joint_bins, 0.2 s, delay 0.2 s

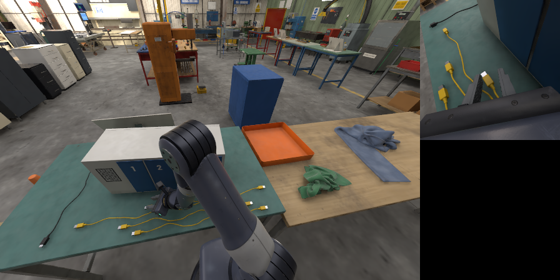R joints -45 48 115 143 41 12, 337 403 37, 23 79 -57, 96 -28 0, 33. Torso joints 535. Base. Head -4 42. Camera 24 149 707, 74 -6 -67, -7 -100 0

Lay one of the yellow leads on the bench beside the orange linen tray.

126 130 128 131 129 126 75 128 128 128 128 128 128
